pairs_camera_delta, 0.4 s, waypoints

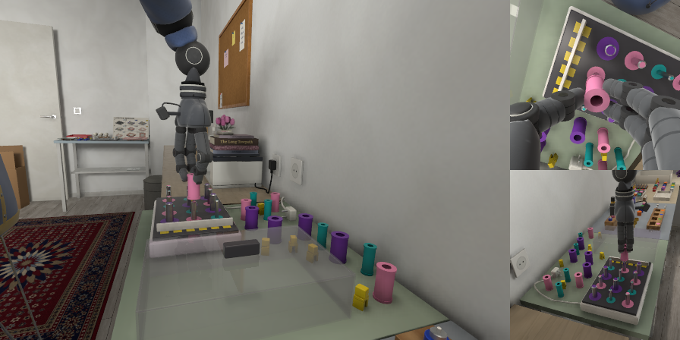R -149 9 656, -3 98 18, -61 -16 78, 19, tips 0 -22 176, 15 18 178, -15 21 178. Base. Camera 301, 4 -98 -18

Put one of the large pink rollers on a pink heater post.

position x=+0 y=+8 z=+0 rotation rx=+1.4 ry=-0.1 rz=+1.0 grip=-15 thumb thumb_x=+0 thumb_y=+15 thumb_z=-6 index index_x=+0 index_y=-11 index_z=-4 middle middle_x=+0 middle_y=-13 middle_z=-5 | base forward=+0 left=+0 turn_left=+0.0
